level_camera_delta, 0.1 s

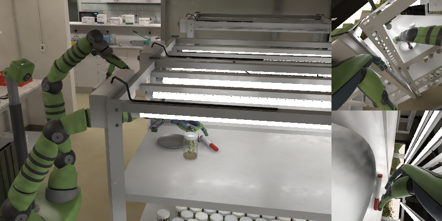R 149 650 1441, 72 44 -54, 62 -6 78, 24, tips 16 13 146, 15 70 144, 6 34 78. L -222 514 1708, 0 100 0, -98 0 18, 118, tips 15 27 141, 23 -110 144, 6 -110 144. Camera 688, 0 35 94, 100 0 0

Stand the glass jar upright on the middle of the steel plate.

R439493471494493496499t498500500i500499500m500500501 L500500500500500500500
